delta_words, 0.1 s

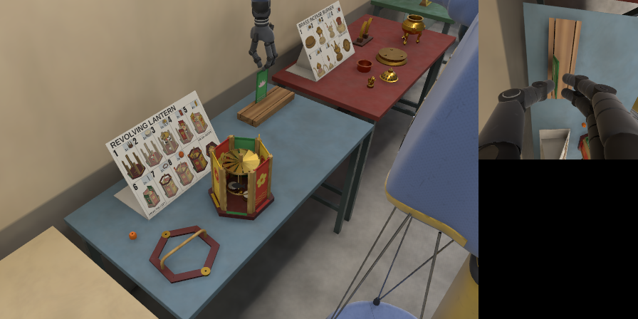R 103 857 1646, 6 100 -5, 78 -8 -62, 12, tips 0 -18 176, 15 17 178, -15 17 178. Base. Camera 1078, 0 65 76, 100 0 0

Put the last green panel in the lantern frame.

R down 16 away 1 tipaway 0 open 1i500499500m500500500 B500500500
